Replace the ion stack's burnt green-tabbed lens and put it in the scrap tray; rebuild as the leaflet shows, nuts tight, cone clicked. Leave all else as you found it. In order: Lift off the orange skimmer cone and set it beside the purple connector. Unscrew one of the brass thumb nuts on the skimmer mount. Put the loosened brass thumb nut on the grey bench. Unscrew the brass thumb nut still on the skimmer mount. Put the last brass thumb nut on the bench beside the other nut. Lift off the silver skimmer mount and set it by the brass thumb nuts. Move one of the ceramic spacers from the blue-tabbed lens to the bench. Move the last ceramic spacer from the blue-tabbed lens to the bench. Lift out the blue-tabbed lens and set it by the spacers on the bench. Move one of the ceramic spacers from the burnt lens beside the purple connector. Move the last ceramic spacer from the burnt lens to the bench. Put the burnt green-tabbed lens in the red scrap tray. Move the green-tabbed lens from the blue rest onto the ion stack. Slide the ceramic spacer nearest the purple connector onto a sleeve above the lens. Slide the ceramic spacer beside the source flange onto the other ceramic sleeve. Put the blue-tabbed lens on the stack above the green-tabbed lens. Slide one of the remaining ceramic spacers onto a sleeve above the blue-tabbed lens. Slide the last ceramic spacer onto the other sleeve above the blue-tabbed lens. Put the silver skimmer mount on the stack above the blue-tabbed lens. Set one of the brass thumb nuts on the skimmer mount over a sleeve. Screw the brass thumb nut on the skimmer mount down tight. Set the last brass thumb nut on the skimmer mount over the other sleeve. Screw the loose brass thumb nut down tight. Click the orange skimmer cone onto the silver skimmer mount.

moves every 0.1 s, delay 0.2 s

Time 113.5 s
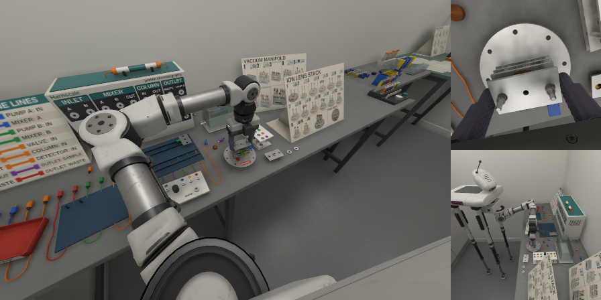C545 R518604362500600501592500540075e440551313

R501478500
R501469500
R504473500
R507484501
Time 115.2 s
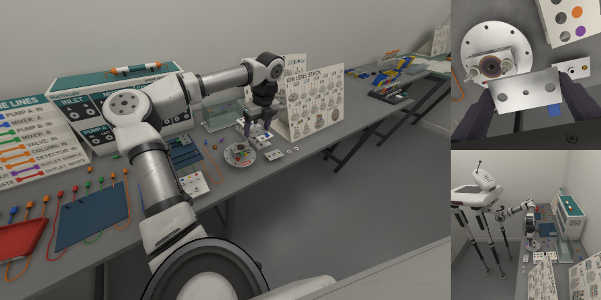C545 R540591365500600500591500542075e460544323

R554500509
R553502508500498500500
R552509508
R549518508500498499500
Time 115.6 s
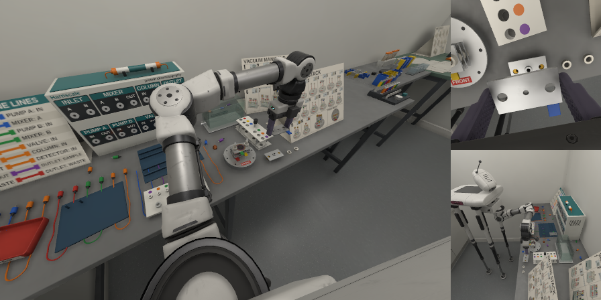C545 R562591369499600501589500545075e480544330

R539531507501498499500
R528542505
R516548503501499500500
R508548501500499500500
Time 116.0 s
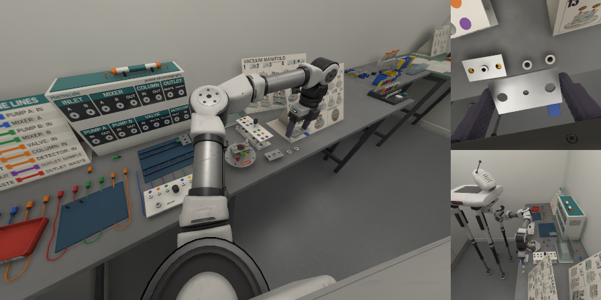C545 R577600371500600501588500547075e495550334

R502542500
R500533500500499499500
R499521500
R499513500
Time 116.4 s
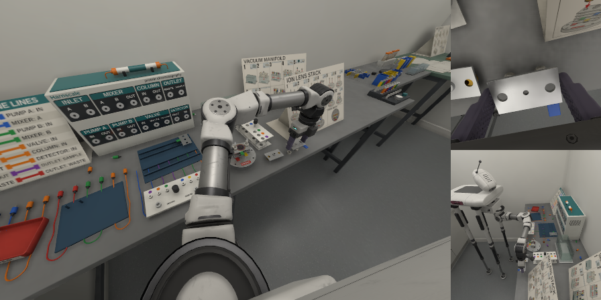C545 R580620371500600501588500548075e496558336

R499507500
R500504500500500500514
R500502500
hold
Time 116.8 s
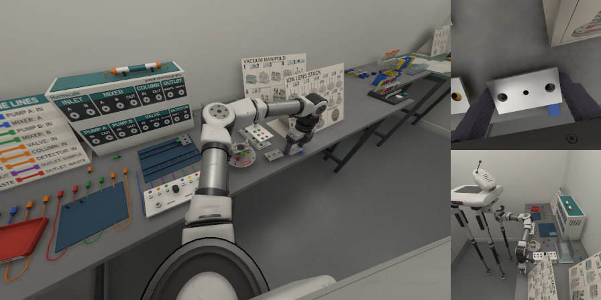C545 R580623372500600501588499548075e496560336

hold
hold
hold
hold
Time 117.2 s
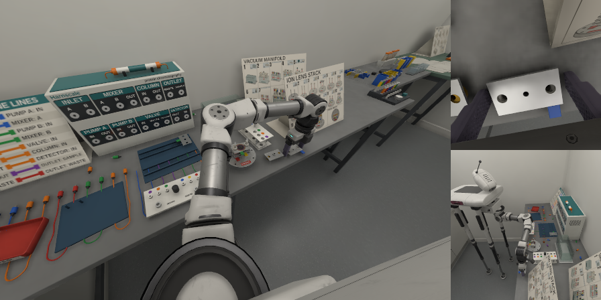C545 R580624372500600501588499548089e496560336

hold
R500493500
R500483500500500500460
R500468500500500500460
R499456500500500500460
R494448499
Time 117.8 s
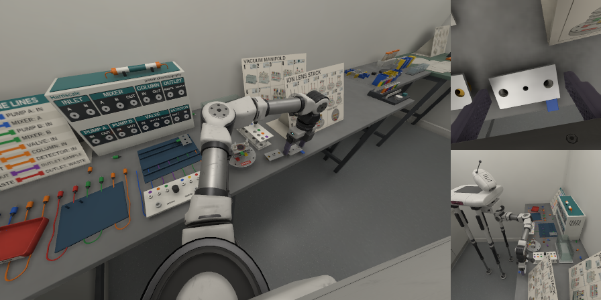C545 R580618372500600501588499548089e496557336

R486447498500500501460
R473454495500500501460
R461466492
R449481491
